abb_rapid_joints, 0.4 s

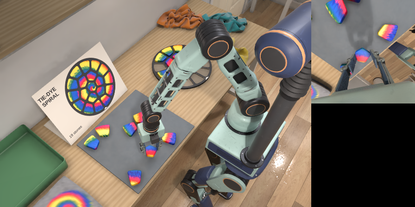R joints -42 27 6 125 -7 27 85, 292 287 78, 1 0 -100, -52 -85 -1, 53. Torso joints 375. Base. Camera -95 760 1224, 36 -47 -80, -79 -61 0
MoveAbsJ [-42.1,27.5,6.3,125.4,-6.6,26.9,84.8], vmax, fine, tool0;
g_MoveTo 52.5;
Set_torso [375.3];
Set_base [0.0,0.0,0.0];

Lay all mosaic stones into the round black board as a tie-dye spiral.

MoveAbsJ [-29.3,24.0,5.3,131.8,-4.8,24.3,74.4], vmax, fine, tool0;
g_MoveTo 49.9;
Set_base [-0.2,0.0,0.0];
